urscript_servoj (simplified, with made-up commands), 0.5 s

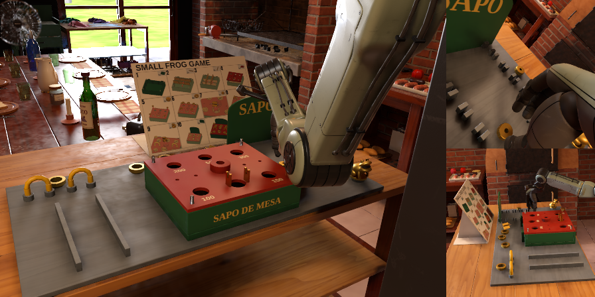R joints 8 21 86 -27 -82 47, 672 -169 80, -1 0 -100, 54 -84 0, 39, tips 19 27 149, 31 85 150, 8 85 150, -13 48 80. Torso joints 830. Base. Camera -285 308 522, 88 -27 -39, -28 -96 3
servoj([0.1471, 0.3599, 1.5030, -0.4784, -1.4255, 0.8130])
rq_move(170)
set_thumb([0.019, 0.027, 0.149])
set_index([0.031, 0.085, 0.150])
set_middle([0.008, 0.085, 0.150])
set_ring([-0.013, 0.048, 0.080])
set_torso([0.830])
set_base([0.000, 0.000, 0.0000])

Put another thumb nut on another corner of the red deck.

servoj([0.1566, 0.3463, 1.4668, -0.4732, -1.3640, 0.8182])
set_thumb([0.020, 0.027, 0.149])
set_ring([-0.013, 0.048, 0.079])
